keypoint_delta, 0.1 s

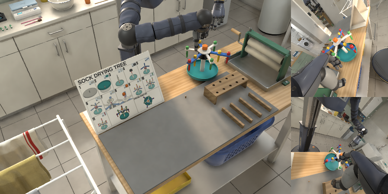R 206 773 1125, 0 100 0, 13 0 99, 59, tips 15 10 124, 24 84 125, 6 84 125, -10 40 66, -21 39 60. L 376 922 1524, 0 100 0, 22 0 98, 35, tips 15 -22 124, 23 -72 125, 6 -72 125, -10 -40 66, -21 -39 60. Base. Camera 1984, -4 71 71, 100 5 0

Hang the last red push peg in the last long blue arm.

done
